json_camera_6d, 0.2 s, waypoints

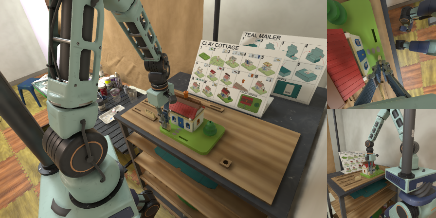R 7 60 794, 11 79 61, -66 52 -55, 6. Base. Camera 598, -11 -79 -61
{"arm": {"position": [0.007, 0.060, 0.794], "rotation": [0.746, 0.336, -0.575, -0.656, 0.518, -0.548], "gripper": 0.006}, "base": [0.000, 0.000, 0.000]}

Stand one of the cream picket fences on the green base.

{"arm": {"position": [0.008, 0.065, 0.798], "rotation": [0.746, 0.336, -0.575, -0.656, 0.519, -0.548], "gripper": 0.000}, "base": [0.000, 0.000, 0.000]}
